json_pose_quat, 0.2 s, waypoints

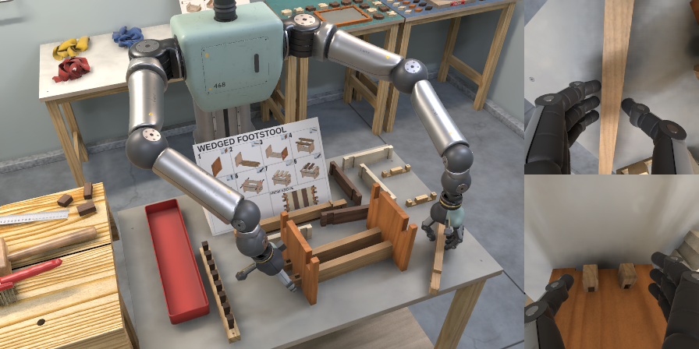R 574 -31 914, -19 38 -90, -97 -23 10, 100, tips 0 -60 145, 23 58 147, 0 58 147, -23 58 147. L 611 474 890, 2 2 -100, -64 -76 -3, 28, tips 0 22 144, 23 -22 146, 0 -23 146, -23 -24 146. Base. Camera 1364 -324 1995, -72 23 -65, 33 94 -3
{"right": {"position": [0.574, -0.031, 0.914], "rotation": [0.092, -0.758, 0.614, 0.198], "gripper": 0.100, "thumb": [0.000, -0.060, 0.145], "index": [0.023, 0.058, 0.147], "middle": [0.000, 0.058, 0.147], "ring": [-0.023, 0.058, 0.147]}, "left": {"position": [0.611, 0.474, 0.890], "rotation": [0.013, -0.939, 0.343, -0.005], "gripper": 0.028, "thumb": [0.000, 0.022, 0.144], "index": [0.023, -0.022, 0.146], "middle": [0.000, -0.023, 0.146], "ring": [-0.023, -0.024, 0.146]}, "base": [0.000, 0.000, 0.000]}

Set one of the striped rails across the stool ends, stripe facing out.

{"right": {"position": [0.574, -0.030, 0.914], "rotation": [0.091, -0.758, 0.615, 0.198], "ring": [-0.023, 0.057, 0.147]}, "left": {"position": [0.610, 0.475, 0.888], "rotation": [0.014, -0.940, 0.342, -0.006], "gripper": 0.019, "thumb": [0.000, 0.020, 0.145], "index": [0.023, -0.019, 0.146], "middle": [0.000, -0.018, 0.147], "ring": [-0.023, -0.018, 0.147]}}
